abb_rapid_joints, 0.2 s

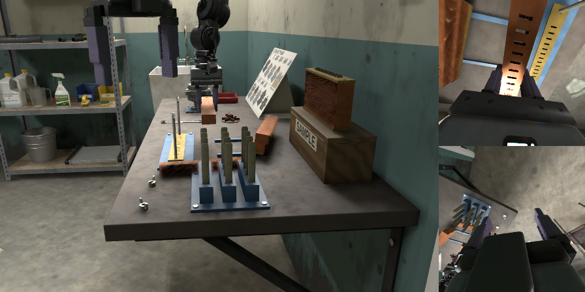R joints 16 -8 -32 86 7 -104 25, 463 2 315, 0 0 -100, 0 -100 0, 94. L joints 22 77 -106 102 -7 -25 -123, 94 447 133, 1 0 -100, -64 -77 -1, 39. Torso joints 760. Base. Camera 903 -254 374, -69 64 -33, 68 73 -2
T_ROB_R: MoveAbsJ [15.8,-7.9,-31.6,85.9,7.4,-103.5,25.2], vmax, fine, tool0;
T_ROB_R: g_MoveTo 94.0;
T_ROB_L: MoveAbsJ [22.1,77.0,-106.2,102.4,-6.7,-24.6,-123.4], vmax, fine, tool0;
T_ROB_L: g_MoveTo 39.2;
Set_torso [760.3];
Set_base [0.0,0.0,0.0];

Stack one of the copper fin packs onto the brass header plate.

T_ROB_L: MoveAbsJ [20.6,80.4,-106.8,112.1,-4.5,-31.0,-124.7], vmax, fine, tool0;
T_ROB_L: g_MoveTo 0.0;
Set_base [0.0,-0.1,0.0];
